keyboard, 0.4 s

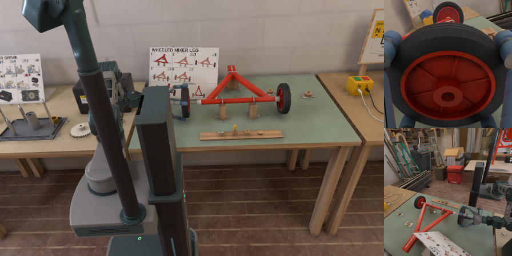R -93 774 1266, 99 16 3, -13 86 -49, 155, tips 0 -88 158, 89 0 158, 0 86 159, -86 0 159. Base. Camera 875, -4 60 80, 100 6 0

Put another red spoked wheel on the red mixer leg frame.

> d35 s1 x15 thumb -1 0 0
